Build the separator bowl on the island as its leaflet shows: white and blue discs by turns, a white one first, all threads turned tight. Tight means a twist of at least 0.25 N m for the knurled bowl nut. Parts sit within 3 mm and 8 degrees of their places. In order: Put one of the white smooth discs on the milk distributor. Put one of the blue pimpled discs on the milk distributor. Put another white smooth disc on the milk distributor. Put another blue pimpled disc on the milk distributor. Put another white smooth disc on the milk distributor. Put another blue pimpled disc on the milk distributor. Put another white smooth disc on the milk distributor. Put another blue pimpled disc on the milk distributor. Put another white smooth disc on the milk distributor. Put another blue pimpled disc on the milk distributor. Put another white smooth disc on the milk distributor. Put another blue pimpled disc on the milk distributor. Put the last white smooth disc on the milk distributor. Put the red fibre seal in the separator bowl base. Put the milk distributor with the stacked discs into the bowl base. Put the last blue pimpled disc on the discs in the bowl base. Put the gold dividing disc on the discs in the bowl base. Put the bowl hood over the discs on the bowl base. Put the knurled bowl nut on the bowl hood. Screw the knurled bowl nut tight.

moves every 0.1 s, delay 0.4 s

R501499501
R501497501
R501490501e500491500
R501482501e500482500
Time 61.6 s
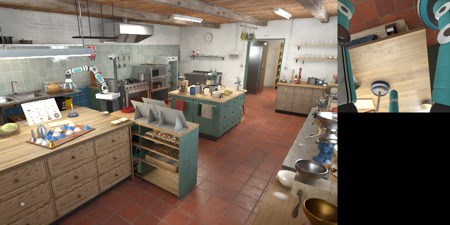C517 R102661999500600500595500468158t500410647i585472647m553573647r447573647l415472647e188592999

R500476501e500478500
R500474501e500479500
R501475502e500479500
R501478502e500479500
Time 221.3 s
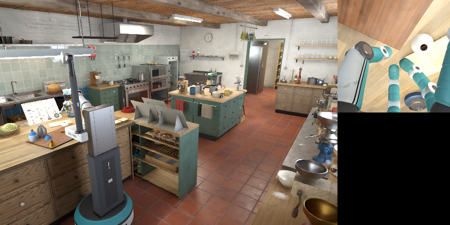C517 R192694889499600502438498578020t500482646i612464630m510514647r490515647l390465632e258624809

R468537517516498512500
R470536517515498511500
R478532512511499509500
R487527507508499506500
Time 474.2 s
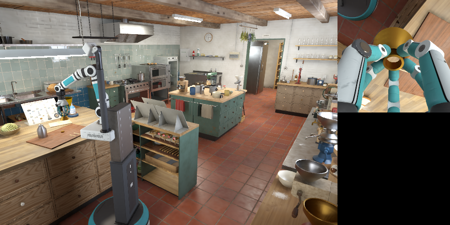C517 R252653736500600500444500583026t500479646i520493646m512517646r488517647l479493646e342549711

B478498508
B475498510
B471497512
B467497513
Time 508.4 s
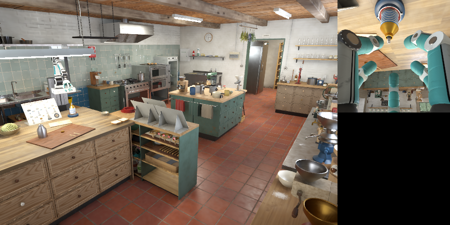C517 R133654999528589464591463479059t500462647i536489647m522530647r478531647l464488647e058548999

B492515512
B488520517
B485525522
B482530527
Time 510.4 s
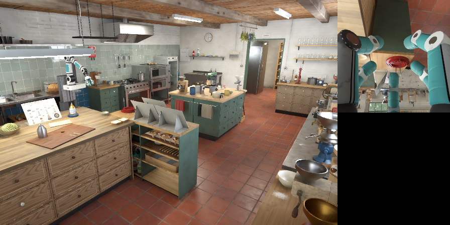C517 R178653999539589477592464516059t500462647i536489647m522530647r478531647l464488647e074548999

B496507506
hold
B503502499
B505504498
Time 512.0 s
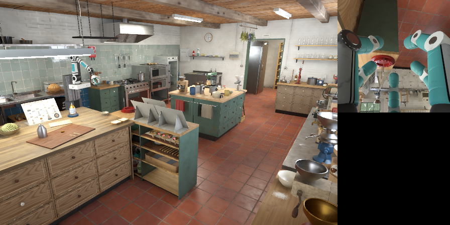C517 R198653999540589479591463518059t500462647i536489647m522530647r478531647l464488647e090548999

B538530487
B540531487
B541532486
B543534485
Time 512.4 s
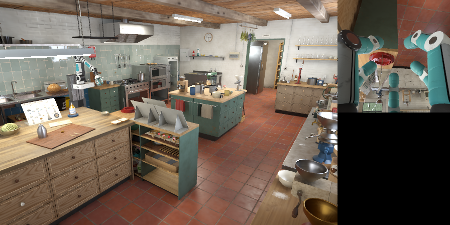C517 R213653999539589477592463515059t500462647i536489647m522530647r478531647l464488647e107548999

B545536485
B547537485
B549538484
B550539483
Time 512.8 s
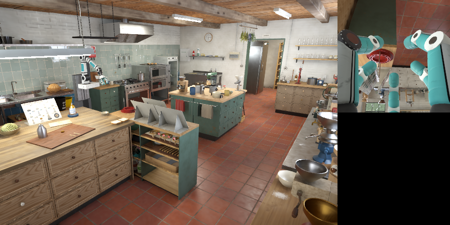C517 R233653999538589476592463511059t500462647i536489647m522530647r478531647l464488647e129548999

B552540483
B553541483
B554542482
B555543481
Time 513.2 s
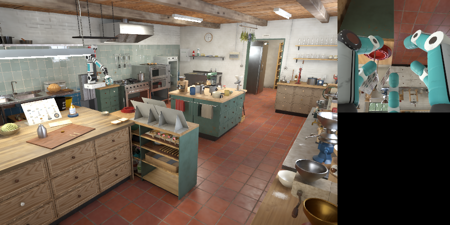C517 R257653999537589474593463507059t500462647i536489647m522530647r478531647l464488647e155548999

B556543481
B557544481
B558545481
B558545481
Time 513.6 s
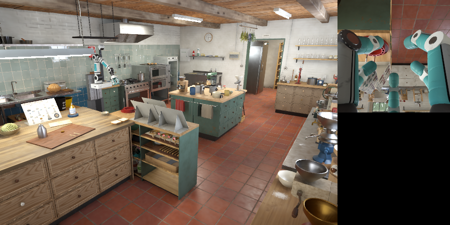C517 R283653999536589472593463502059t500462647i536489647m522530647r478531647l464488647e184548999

B558545481
B559545481
B559546480
B559546480
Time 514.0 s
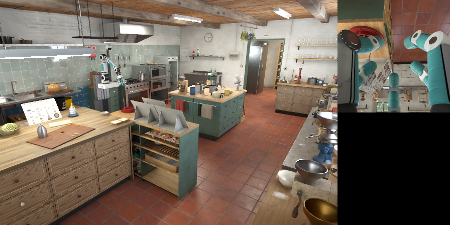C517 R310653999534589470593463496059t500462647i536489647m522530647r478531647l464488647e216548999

B559546481
B559545481
B558545480
B558545480
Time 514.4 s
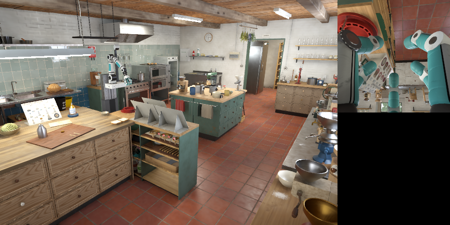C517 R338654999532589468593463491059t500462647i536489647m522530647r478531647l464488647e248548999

B558545481
B557544482
B556543482
B555543482
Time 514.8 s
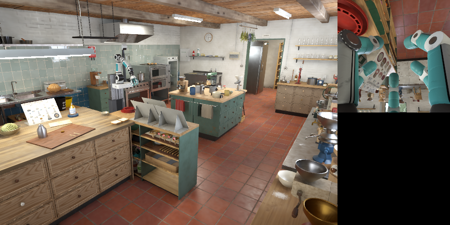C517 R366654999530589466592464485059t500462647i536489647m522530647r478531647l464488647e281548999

B554542482
B552541482
B551540483
R498499500 B550539483
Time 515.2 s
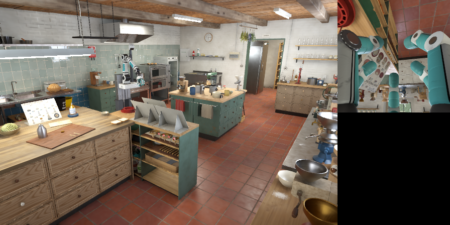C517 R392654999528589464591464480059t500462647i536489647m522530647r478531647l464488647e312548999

B549537484
B547536485
B545535485
B543534485
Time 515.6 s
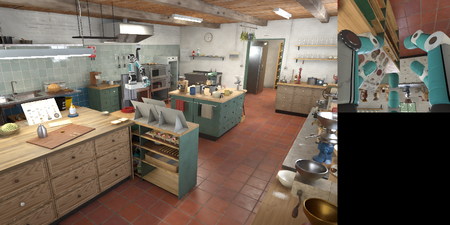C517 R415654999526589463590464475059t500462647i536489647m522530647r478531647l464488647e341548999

B541532486
B539531487
B537529488
B535527488
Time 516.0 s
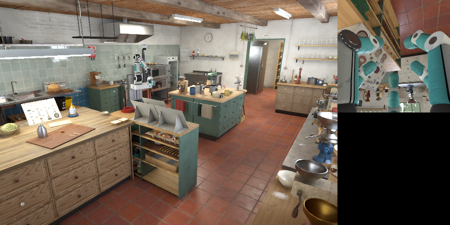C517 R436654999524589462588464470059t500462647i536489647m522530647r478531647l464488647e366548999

B533526489
B530524490
B528522491
B525520492
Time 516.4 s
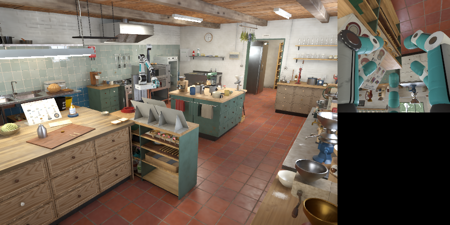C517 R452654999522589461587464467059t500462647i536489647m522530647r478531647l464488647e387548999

B523518492
B521516493
B518515494
B515513495
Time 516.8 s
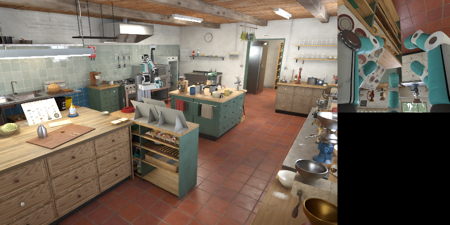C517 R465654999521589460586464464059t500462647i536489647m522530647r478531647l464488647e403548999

B512510496
B510507497
B507506497
B505504498
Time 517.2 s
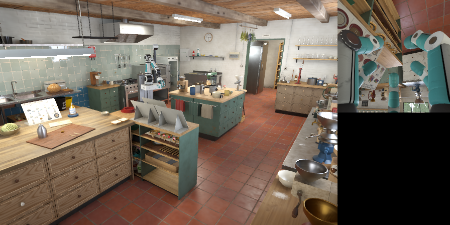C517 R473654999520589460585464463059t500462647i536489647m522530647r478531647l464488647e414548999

hold
B501500500
B503501500
B506503500
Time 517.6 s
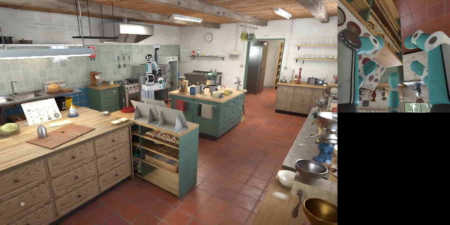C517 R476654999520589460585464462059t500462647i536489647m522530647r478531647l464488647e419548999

B508505499
B510506499
B513507499
B516508499
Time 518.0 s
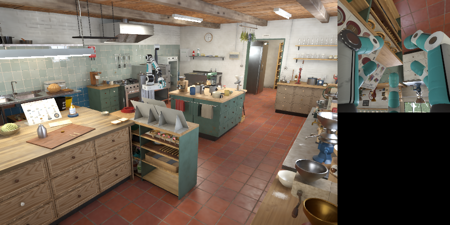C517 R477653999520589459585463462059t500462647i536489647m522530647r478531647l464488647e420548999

B518509499
B520510499
B522511499
B524512499
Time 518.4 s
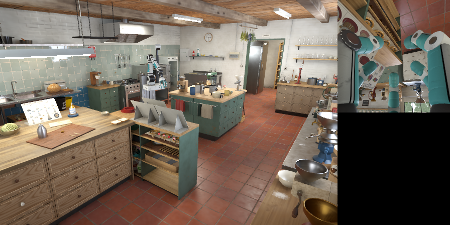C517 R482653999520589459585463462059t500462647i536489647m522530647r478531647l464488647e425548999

B526514498
B529515498
B531516498
B533517498
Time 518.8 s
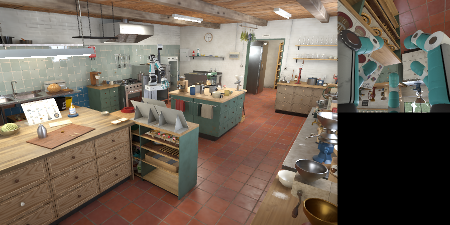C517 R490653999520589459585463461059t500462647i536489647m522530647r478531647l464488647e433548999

B535518498
B537519498
B539520498
B540521497
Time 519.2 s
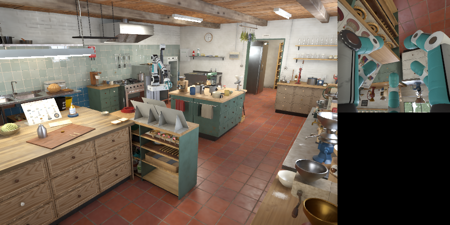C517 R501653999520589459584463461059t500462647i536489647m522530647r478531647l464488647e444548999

B542522497
B544523497
B546523497
B547524497
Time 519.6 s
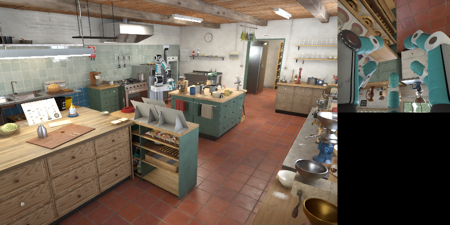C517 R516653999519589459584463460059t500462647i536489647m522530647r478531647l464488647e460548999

B549525497
B550526497
B551526497
B552527497
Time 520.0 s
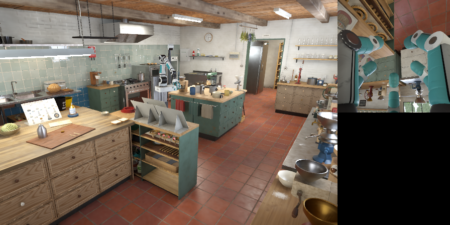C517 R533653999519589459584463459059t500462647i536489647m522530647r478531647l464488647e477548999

B553527497
B554528497
B556529497
B557529496
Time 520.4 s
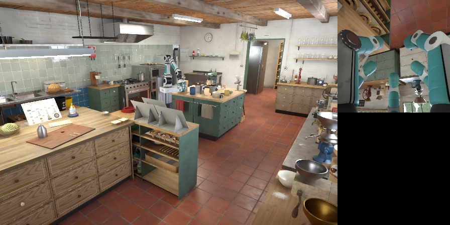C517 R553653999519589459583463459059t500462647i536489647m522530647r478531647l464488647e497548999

B557529496
B557529497
B558530497
B558530496
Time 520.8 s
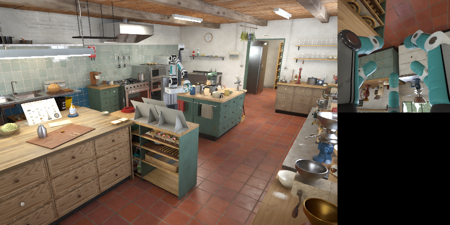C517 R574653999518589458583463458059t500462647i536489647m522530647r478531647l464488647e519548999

B559530496
B559530496
B559530497
B559531497
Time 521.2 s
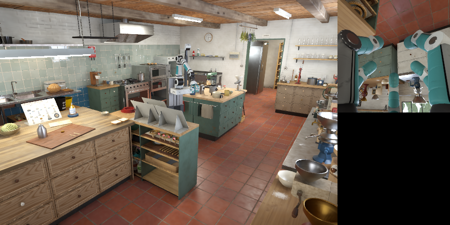C517 R596653992518589458582463457059t500462647i536489647m522530647r478531647l464488647e542548999

B559531496
B559530496
B559530496
B558530496
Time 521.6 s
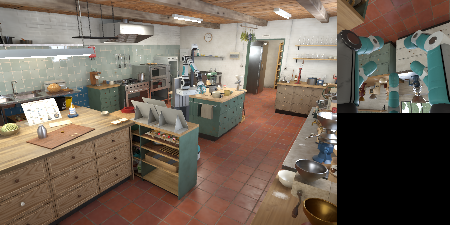C517 R618653973517589458582464456059t500462647i536489647m522530647r478531647l464488647e566548999

B558530497
B557529497
B557529496
B556529496
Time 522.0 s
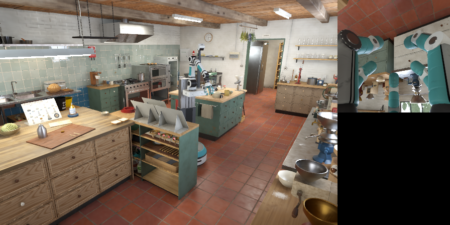C517 R640654954517589458581464455059t500462647i536489647m522530647r478531647l464488647e589548999

B555528497
B554527497
B553527497
B552527497
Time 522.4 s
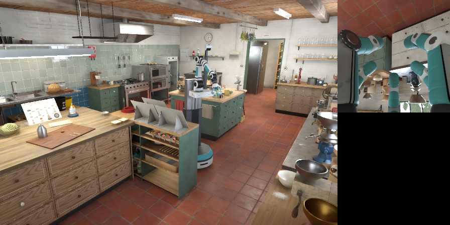C517 R661653935516589458581463454059t500462647i536489647m522530647r478531647l464488647e611548999

B550526497
B549525497
B548525497
B547524497
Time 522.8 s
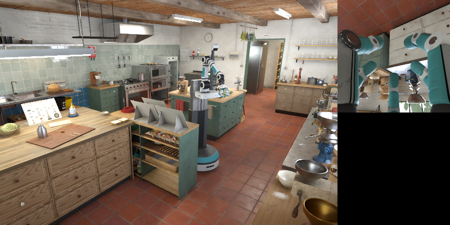C517 R680654917516589458581464453059t500462647i536489647m522530647r478531647l464488647e632548999

B545523497
B543522497
B541521497
B540521498
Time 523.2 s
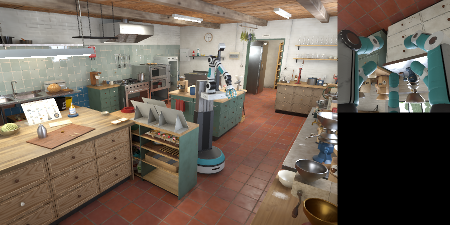C517 R698654901515589457580464452059t500462647i536489647m522530647r478531647l464488647e651548999

B538520498
B536518498
B534517498
B532517498
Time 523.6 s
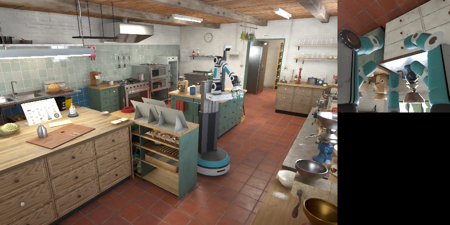C517 R713654887515589457580464452059t500462647i536489647m522530647r478531647l464488647e667548997

B530516498
B528514498
B525513498
B523512499
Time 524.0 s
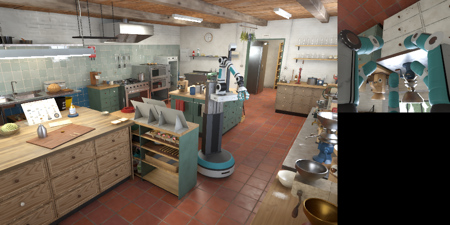C517 R726654875515589457579464451059t500462647i536489647m522530647r478531647l464488647e681548985

B521511499
B519510499
B517508499
B514507499
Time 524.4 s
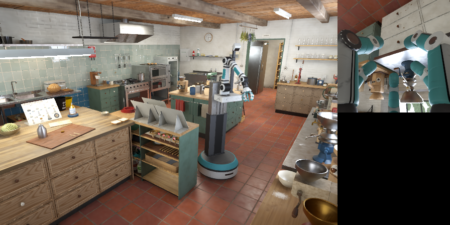C517 R735654865514589457579464451059t500462647i536489647m522530647r478531647l464488647e692548976

B512506499
B509505499
B507504500
B505503500
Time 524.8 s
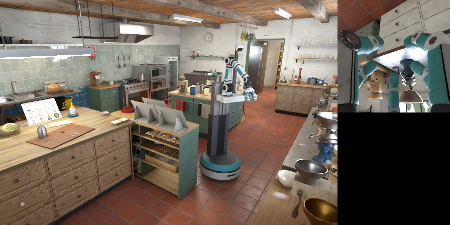C517 R742654859514589457579464451059t500462647i536489647m522530647r478531647l464488647e699548969

hold
hold
hold
hold
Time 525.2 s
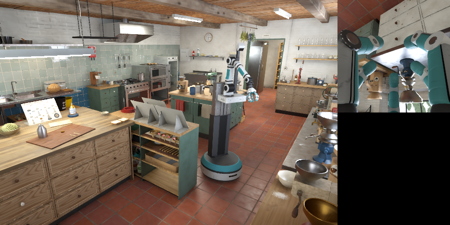C517 R745654856514589457579464450059t500462647i536489647m522530647r478531647l464488647e703548966

B502500498
B506501495
B510501493
B513501490
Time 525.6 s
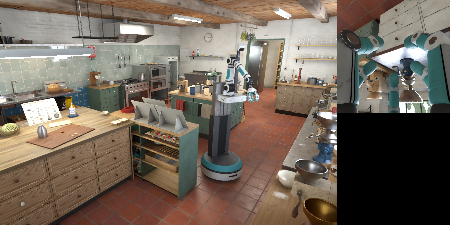C517 R745653856514589457579463450059t500462647i536489647m522530647r478531647l464488647e703548966

B516501487
B519502484
B522502481
B525502478
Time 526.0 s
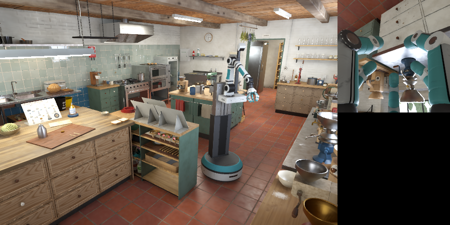C517 R744653853514589457578463449059t500462647i536489647m522530647r478531647l464488647e704548964

B529502476
B532503474
B534503471
B537503469
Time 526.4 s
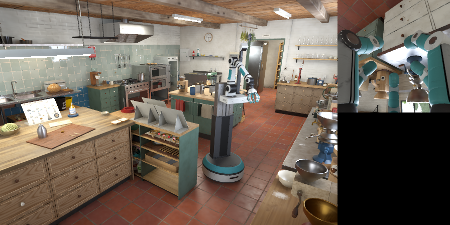C517 R741653843511589456575463445059t500462647i536489647m522530647r478531647l464488647e707548956

B540503467
B542503465
B544503463
B547503461
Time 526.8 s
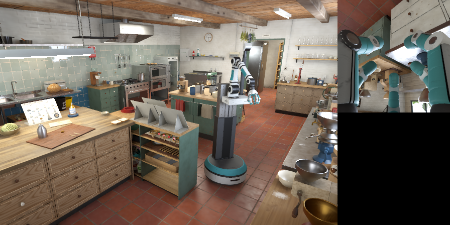C517 R736653826507589455570463439059t500462647i536489647m522530647r478531647l464488647e711548943

B549503459
B551503458
B552503457
B553503455
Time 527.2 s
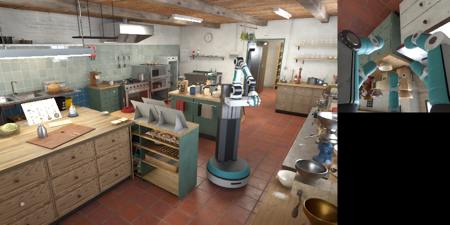C517 R726653805502589455563463431059t500462647i536489647m522530647r478531647l464488647e714548924

B555503454
B556503453
B557504453
B558504452
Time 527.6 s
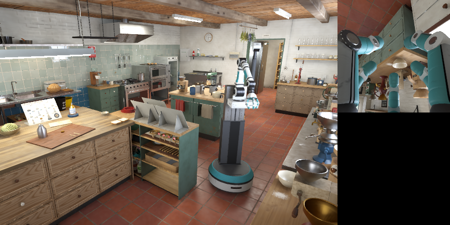C517 R712653782496589455553464424059t500462647i536489647m522530647r478531647l464488647e716548902

B558503452
B558503452
B558503451
B558503451
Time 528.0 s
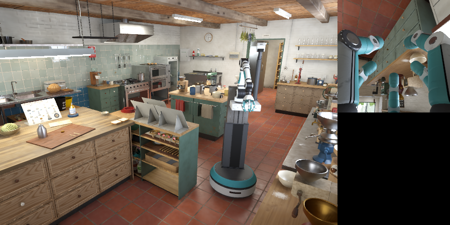C517 R693653759490589456542463417059t500462647i536489647m522530647r478531647l464488647e714548877

B558503452
B557504452
B556504453
B555503454
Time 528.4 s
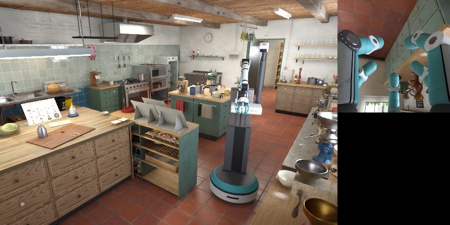C517 R670653738483589458529464411059t500462647i536489647m522530647r478531647l464488647e709548852

B554503455
B553503456
B551503457
B549503459
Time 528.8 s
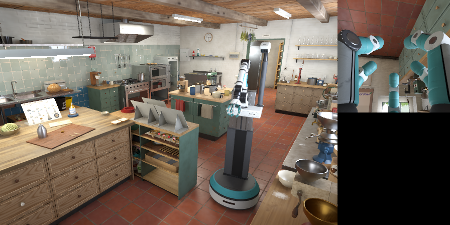C517 R645654721477589461515464408059t500462647i536489647m522530647r478531647l464488647e700548828

B548504460
B546503462
B543503464
B541503466
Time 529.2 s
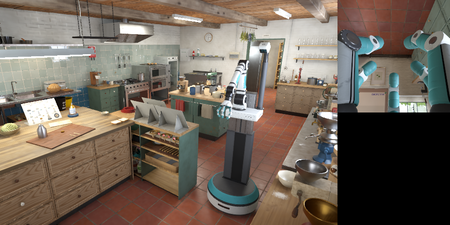C517 R619654709472589464503464407059t500462647i536489647m522530647r478531647l464488647e688548807

B538503468
B535502470
B533502472
B530503475
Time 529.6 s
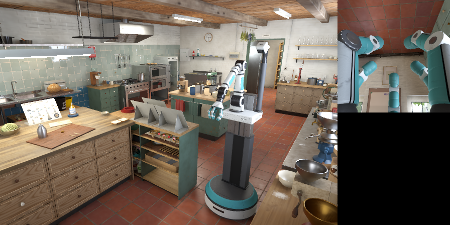C517 R596654702468589468492464407059t500462647i536489647m522530647r478531647l464488647e676548791

B527503478
B524502480
B521501483
B517501486
